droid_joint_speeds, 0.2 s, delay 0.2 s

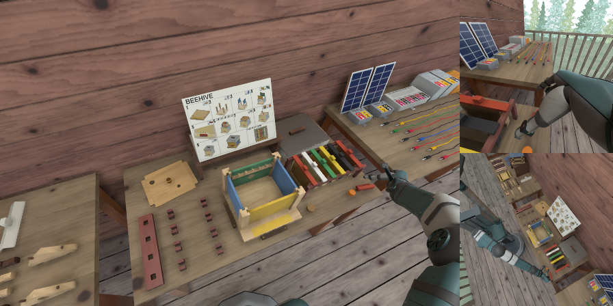R joints -32 63 73 -8 52, 698 436 156, 9 61 -78, 99 -13 2, 67, tips 16 -9 124, 16 102 125, 6 43 74. Torso joints 689. Base. Head 70 53. Camera -34 243 873, 21 57 -79, 94 -35 0

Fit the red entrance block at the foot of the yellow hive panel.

[0.00, 0.41, -0.31, -0.11, 0.03, 0.30, 0.000, 0.000, 0.000, 0.000, 0.000, 0.000, 0.000, 0.000, 0.000, 0.001, 0.000, 0.000, 0.00, 0.00, 0.00]
